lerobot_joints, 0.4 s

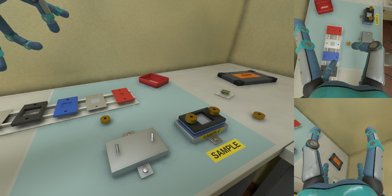R joints 17 71 49 139 -95 81 -64, 358 -372 441, 92 30 -24, 32 -94 7, 126, tips 0 -73 123, 72 0 123, 0 72 123, -72 0 123. L joints 47 40 -15 114 -102 96 -50, 459 155 202, 22 -58 -79, -39 -79 47, 55, tips 0 35 117, 96 0 109, 0 -33 116, -96 0 109. Torso joints 450. Base. Head -6 29. Camera 167 -10 220, 87 -10 -48, -11 -99 0
{"right_j1.pos": 17.0, "right_j2.pos": 71.4, "right_j3.pos": 49.4, "right_j4.pos": 139.1, "right_j5.pos": -94.8, "right_j6.pos": 81.4, "right_j7.pos": -63.8, "right_grip.pos": 100, "right_thumb_x.pos": 0.0, "right_thumb_y.pos": -72.6, "right_thumb_z.pos": 123.2, "right_index_x.pos": 72.4, "right_index_y.pos": 0.0, "right_index_z.pos": 123.3, "right_middle_x.pos": 0.0, "right_middle_y.pos": 72.4, "right_middle_z.pos": 123.3, "right_ring_x.pos": -72.4, "right_ring_y.pos": 0.0, "right_ring_z.pos": 123.3, "left_j1.pos": 46.5, "left_j2.pos": 39.8, "left_j3.pos": -14.6, "left_j4.pos": 114.3, "left_j5.pos": -101.5, "left_j6.pos": 95.7, "left_j7.pos": -50.2, "left_grip.pos": 44, "left_thumb_x.pos": 0.0, "left_thumb_y.pos": 35.0, "left_thumb_z.pos": 117.4, "left_index_x.pos": 95.6, "left_index_y.pos": 0.0, "left_index_z.pos": 109.1, "left_middle_x.pos": 0.0, "left_middle_y.pos": -33.3, "left_middle_z.pos": 115.9, "left_ring_x.pos": -95.6, "left_ring_y.pos": 0.0, "left_ring_z.pos": 109.1, "t1.pos": 450.3, "forward.pos": 0.0, "left.pos": 0.0, "turn_left.pos": 0.0, "pan.pos": -6.2, "tilt.pos": 28.7}

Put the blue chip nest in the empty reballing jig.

{"right_j1.pos": 17.2, "right_j2.pos": 71.5, "right_j3.pos": 49.4, "right_j4.pos": 138.9, "right_j5.pos": -94.7, "right_j6.pos": 81.4, "right_j7.pos": -63.7, "right_grip.pos": 100, "right_thumb_x.pos": 0.0, "right_thumb_y.pos": -72.5, "right_thumb_z.pos": 123.2, "right_index_x.pos": 72.3, "right_index_y.pos": 0.0, "right_index_z.pos": 123.3, "right_middle_x.pos": 0.0, "right_middle_y.pos": 72.3, "right_middle_z.pos": 123.3, "right_ring_x.pos": -72.3, "right_ring_y.pos": 0.0, "right_ring_z.pos": 123.3, "left_j1.pos": 52.9, "left_j2.pos": 42.8, "left_j3.pos": -25.2, "left_j4.pos": 106.9, "left_j5.pos": -102.2, "left_j6.pos": 98.6, "left_j7.pos": -38.8, "left_grip.pos": 47, "left_thumb_x.pos": 0.0, "left_thumb_y.pos": 35.7, "left_thumb_z.pos": 116.7, "left_index_x.pos": 97.1, "left_index_y.pos": 0.0, "left_index_z.pos": 108.5, "left_middle_x.pos": 0.0, "left_middle_y.pos": -36.2, "left_middle_z.pos": 117.1, "left_ring_x.pos": -97.1, "left_ring_y.pos": 0.0, "left_ring_z.pos": 108.5, "t1.pos": 449.4, "forward.pos": -0.2, "left.pos": 0.0, "turn_left.pos": 0.0, "pan.pos": -6.3, "tilt.pos": 28.7}
